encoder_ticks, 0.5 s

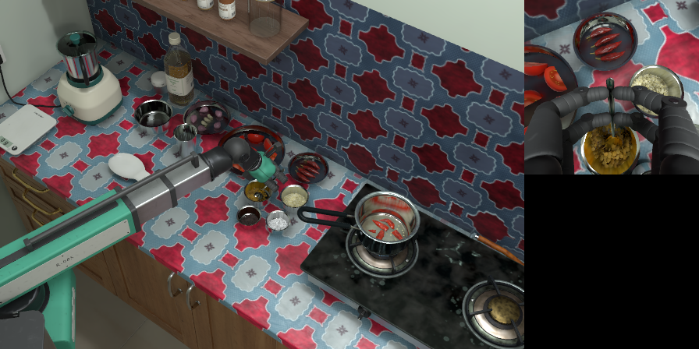R joints 63 94 94 -2 -57 95, 405 -720 865, 22 -50 -84, -92 -38 -1, 3, tips 19 -10 131, 18 9 131, -18 9 130, -18 -8 131. Torso joints 741. Camera -875 -470 2481, 62 -10 -78, -16 -99 0
2766,94,94,2021,1401,3132,3,19,-10,131,18,9,131,-18,9,130,-18,-8,131,741

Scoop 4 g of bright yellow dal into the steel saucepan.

2766,94,94,2021,1402,3132,0,19,-7,129,18,3,128,-18,3,127,-18,-4,129,741
